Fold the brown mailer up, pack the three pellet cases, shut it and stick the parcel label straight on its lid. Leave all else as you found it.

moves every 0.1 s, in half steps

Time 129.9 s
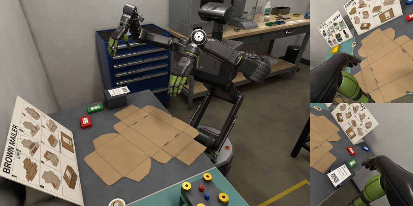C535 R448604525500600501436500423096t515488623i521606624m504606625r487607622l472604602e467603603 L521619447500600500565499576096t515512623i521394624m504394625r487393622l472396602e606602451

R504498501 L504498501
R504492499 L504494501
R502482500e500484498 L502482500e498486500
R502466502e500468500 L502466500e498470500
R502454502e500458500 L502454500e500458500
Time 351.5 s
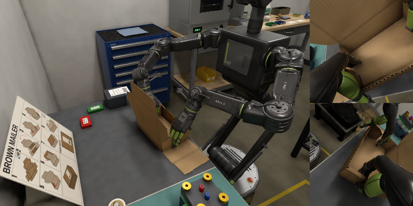C535 R491668463493599511555513418005t516536624i523556624m506556623r490543554l478542551e505605544 L524670425512598513579483559096t515515622i521399626m504394626r487395622l472396602e599613386

Lr503497499
Lt501496501
R502512502502502500500
R504534507 Lt500496502
R505550513502502500500 Lt501494503r504498499
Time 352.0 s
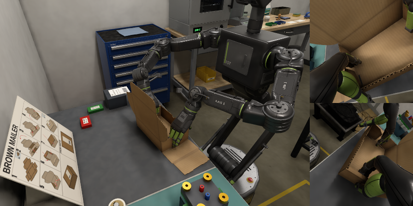C535 R491668463492599510555513417005t516535624i523555624m506555623r489543554l478542551e505606544 L525670425512598514579482559096t515515622i521399626m504393626r487393622l472396602e599613386

R505552515 Lt500494502m497506500r504498499
R503552516i500498499
R503550516 Lt500495502
R503548516505502495500
L498506498502498498500r504500499
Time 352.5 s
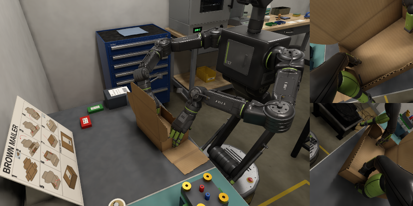C535 R491669462490599510554514417005t516534624i523554623m506554622r489543552l478542551e505606544 L525670425513598515579481558096t516511623i521399626m505394625r487392621l472396602e599613386

Lt499496501
hold
Lt499498500r504500500
Lt499500500m496504501
Lt500501500
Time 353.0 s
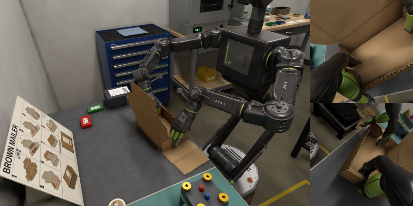C535 R491669462490599510554514417005t516534624i523554623m506554622r489543552l478542551e505606544 L525670425513598515579481559096t515508624i521399626m505395625r487393621l472396602e599613386

Lt500503500
Lt500503500
Rt501520493i499497499 Lm496503501r504500500
R503540514t501521493m500497499 Lt501501500
R502532512503502495500t501514496i500498500m500498500r500500502 Lt501501500
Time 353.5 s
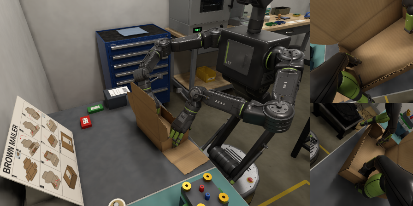C535 R491669462490599511554515417005t516534624i523554623m506554622r489543552l478542551e505606544 L525670425513598515579481558096t515512623i521399626m504395626r487393622l472396602e599613386

R502526510t500503499i500499500m500499500r500500501
R501520506501502496500t500498500i500501500m500501500r500500501l500500501 Lm496502500
R501512504t500496500i500504500m500504500r500500501l500500501
R500504502500502498500t500501500i500501500m500501500r500500501l501500500 Lr505500499
R500498500t500499500i500503500m500502500l501500500 Lt500499500m496501500
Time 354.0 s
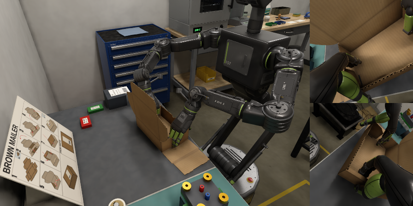C535 R491669462490599511554515417011t516530624i523556623m506557623r490543552l477542551e505606544 L524670425513598514579481559096t515513623i521399626m504396625r487394622l472396602e599613386

R500488500t500493500i501509501m500509501r500498502l501500501
R500476500500500500500t500490500i501512502m500512502r500498506l501498505
R502468500t500493500r500498509 Lm497500500r505499500
R504464499498500498500t500494500i500509501m500509501r500499506l500499502
R504460497495500497500t500496500i500508501m500508501r500500507l501499503 Lm497499501
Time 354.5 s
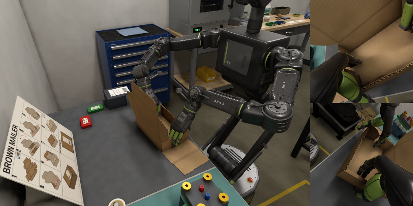C535 R491663462491599511554514417032t516522624i524569625m506569625r490540560l478540556e505604545 L524670426513598514579482559096t515512623i521399626m503396625r488394622l472396602e599613386

R507450492490500490500t500496500i500507500m500507501 Lr504499499
R512446487487500486500t500495500i500506500m500506500l501499503
R513456483487506488500m500504500r500500502 Lm498498500
R514470479492512491500t500497500i500503500m500503500l500500501
R514482479495518495500i500502500m500502500r500500501
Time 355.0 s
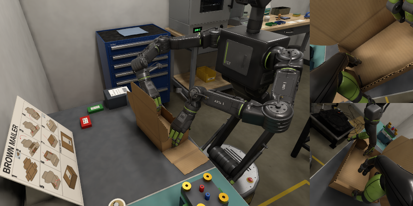C535 R493652458500600501551501414047t515516624i524578625m506578625r490540565l478539559e505602546 L524670425513598514579481559096t515512623i521399626m504395625r488394621l472396602e599613386

R514490477498522498500t500498500i500502500m500502500 Lr504498500
R512496477500524500500i500502500 Lm497497500
R513498475500524500500t500497500i500502500m500502500e498484492
R513500475500524500500e499484494 Lr503499499
R512502477500522500500t500498500i500502500m500502500
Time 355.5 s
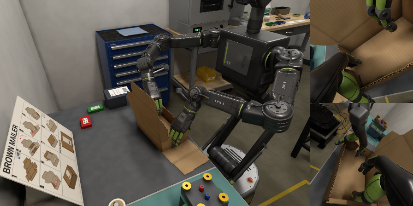C535 R496651451501600500531500405053t515513624i524580625m506580625r490540566l478539559e505599545 L524670425513598514579481559096t515512623i521399626m504395625r488393622l472396602e599613386

R512506479500522500500m500502500 Lm498496500
R508510480498522500500t500496500i500505500m500504500
R508522482498514500500i500504500m500504500
R509534486500506500500t500493500i500506500m500506500
R506546491
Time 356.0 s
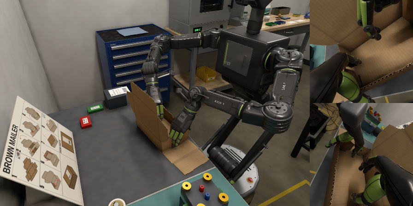C535 R499656446501600500516500401062t515508625i524586625m506586625r490540566l478539559e505600543 L524670425513598514579481559096t515512623i521398626m504395625r488393621l472396602e599613386

R503554495t500493500i500507500m500507500 Lm498496500r503499500
R504556497i500505500
R504554499t500496500i500504500m500504500 Lm497495500
R502546500m500502500
R502538500e505514493
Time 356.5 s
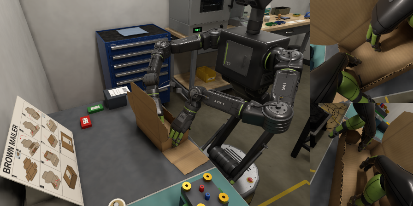C535 R499671445501600500516500401077t515501625i524593625m506593625r490540566l478539559e506608541 L524670425513598514579481559096t515512623i521398625m504395625r488393622l472396602e599613386

R502532500
R500526500 Lr503500499
R501526504
Lm497495500
Rm500503501 Lr503501500
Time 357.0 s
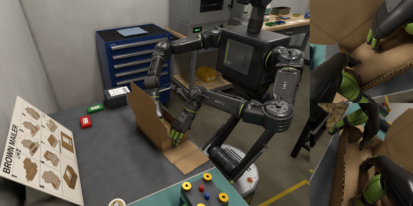C535 R499673444500600500516500401079t515498624i524593625m506591624r490540566l478539559e506609540 L525670426513598514579481559096t515512623i521398625m504394625r487393621l472396602e599613386

Rt499503500m500504501
Rt499504501i500501500
Rm500505502
Rt499505501 L502496498504498497500r504501501
Rm500506502 L500474498505496495500
Rt499505500 L497454496505494497500t500501500m497496499
Rt498506500m499507502 L498438498503494504500
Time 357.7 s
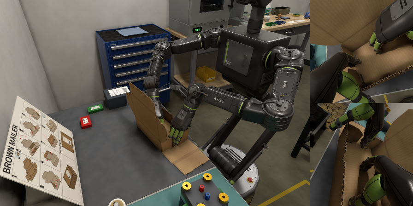C535 R499673444501600499516499401079t516498624i524594625m507591625r490540566l478539559e506609540 L525664425516597518577477560096t515512623i521398625m504391626r487393622l472396602e598611386

L504432499502494512500m497499499r504502500
R504524507502500500500t498507501m498508502 L512434498504496520500m497499499
L519442492506496527500t500498500i500497499m499503499r501502500l500501500e551482471
R501526504t498507501m499508501 L524460487511498532500m501504500
R501526504m499508501 L527474482515498532500t500498501i500499500r498501500l500501501
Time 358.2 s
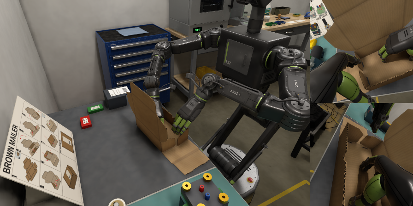C535 R499673445500600499516499401079t515499624i524594625m506592625r490540566l478539559e506609540 L528650424493597524578490562096t515511623i521397625m503393625r489395622l472397602e609607380

L526478478515498532500i500499500m501503501l500502502
L521482481512500526500
Rm499509501 L511490492507500515500r499500500l500501500
L502498498l500498499
Rt499508501
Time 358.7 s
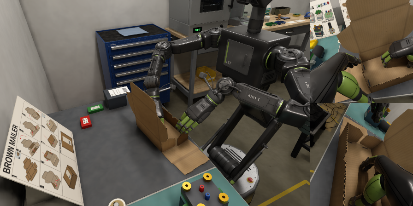C535 R499673445500600499516499401079t515499624i524594625m506592625r490540566l478539559e506609541 L531647421478592531579498562096t515510624i521398625m504396625r488396622l472399604e623608376

hold
Rm499510501
Rt498508500
Rm499510500 Li500498499m500505500r500501500
Lt500501500i498498499m500525496r500518500l500506503
Lt500502500i496497499m501550478r500544489l503531506
Li495495498m502553455r502560460l507559488
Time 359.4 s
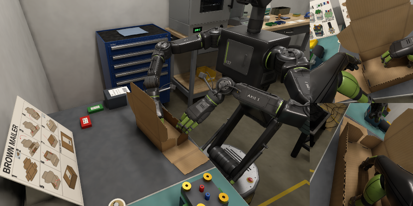C535 R499673445500600499516499401080t515500624i524594625m506595625r490540566l478539559e506609540 L531647421478592531579498562085t515511623i519398625m504423620r487416621l473407607e623608376

Lm502533459r502543450l507556460
Rm500507501 Lt500501500m501511475r502518457l502530454
Rm500506501 Lm501503493l500506469
Lm500501494l501499489
Rt498509501 Lt500496501i500504501l501500496
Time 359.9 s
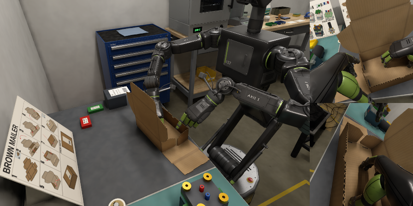C535 R499673445500600499516499401080t515500624i524594625m506595625r490540566l478539559e506609540 L531647421478592531579498562072t515512623i515394624m506457578r490459567l478461562e623608376

Rm500505501 L498502488496510499500t500493502i500507502r500500499l501500497
L497504478489522498500t500498501i500502501l500500499
Rm500504502 L498506472487526499500t500495501i500506501
Rt498509501 L498506472485526499500t500489502i500512502m500500498r500500498l500499498
L498506472485528499500t500496500i500506500m500499500r500501500l501500500
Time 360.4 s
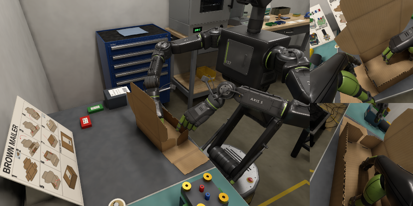C535 R499673445500600499516499401080t515499624i524594625m506595625r490540566l478539559e506609540 L531648416484595526588502547059t515505625i515404626m506457574r490459565l478461559e626607375

Rm500504501 L498506472487528499500t500494499i500502499r500500501
Rt498510501m500504501 L498506472487526499500t500496499i500500499m500500501
L498506472487526499500t500500499
L499506474488528501500t500494501i501514501m500500498r500500498l500499498
Rm500503501 L499506474486528501500t500499499i500505496m501500500r500501500l500499500
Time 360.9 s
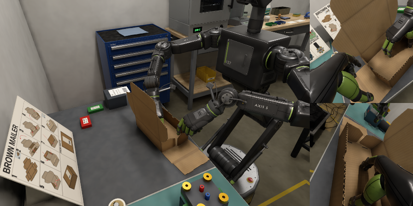C535 R499673445500600499515499401080t515499624i524594625m506595626r490540566l478539559e506609540 L531650409491598518597505522050t515499625i515411626m506456574r490460566l479461559e630605374

Rt497511501 L499506474485526499500t500494494i499503494r500500501
L499506474487526499500t499496491i499502487m500500501r500500501l500500501
L499508476487526499500t500491484i500502492
Rt499507501i500499500m500500501 L501510475485526499500t501490486i501507489e502492500
Rt500509501i500496501m500497500r500500499l501500499 L503510477485528499500t500493497i500504499m500500499r500500499l500500499e502492500
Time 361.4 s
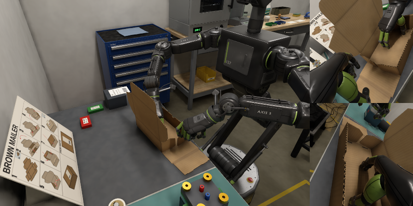C535 R499673445500600499515499401080t515499625i524593625m506594625r490540566l478539559e506609540 L532652401494600508600506497033t516486611i515419613m506456574r490460566l479461560e631603374

Rt500513501i499494501m500494500r500500497l501500497 L503512475487528499500t500492500i501510496m500500497r500500497l500500497e504496499
Rt500515501m500494500 L506518472492528500500t500498497i500502497m500500501r500499500l501500500e504500499
Rt500516501i499496500r500500497 L509520465496528501500t501501495m500500501r500500501e510508500
Rr500500497l501500498 L515526462498530500500t500503496i500499498l500500502e515514501
Rl501501498 L519532463498530502500t500500499i500502499e515512501
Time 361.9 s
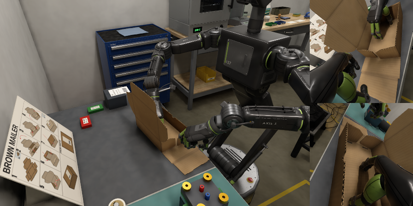C535 R499673444500600499516499401078t516499625i523590626m506593625r490540562l479539556e506609540 L534657393495600503595505470027t516482607i516425608m506456574r490460566l479461559e633604374

Rt500514500r500500497l500501498 L519536465500530502500t500494499i501507498m500500498r500500498l500500499
Rt500513500m500496500r500501497l500500498 L518536468500530502500t500499500i500501500m500500501r499500500l501500500
Rt500511500i500498500m500497500l500500498 L513540475500524502500i500498501m500500501r500500501
Rt500508501i500499500r500501498l500501498 L512548481500516502500t500502500m500500501r500500501l500500501
Rt500506501i500501500m500499501r500501499 L506552491i500498500
